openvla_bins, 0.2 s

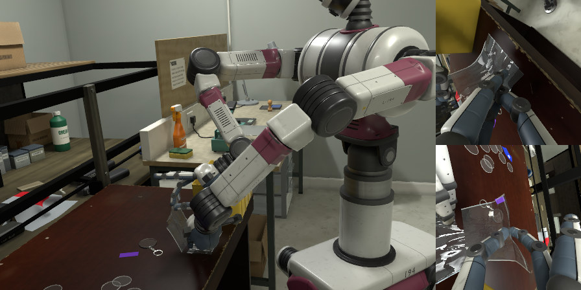R -113 163 1124, -79 61 -1, -61 -79 3, 0, tips 0 -7 146, 23 95 136, 0 8 149, -23 90 138. L -47 264 1059, -14 55 82, 27 82 -50, 0, tips 0 -26 136, 23 -9 155, 0 -33 155, -23 -9 155. Camera 1292, -6 -96 -28

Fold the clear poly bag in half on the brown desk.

128 128 128 128 128 128 0 128 128 128 128 128 128 128 128 128 128 128 128 130 134 135 128 128 128 0 128 128 128 128 128 128 128 128 128 128 128 128
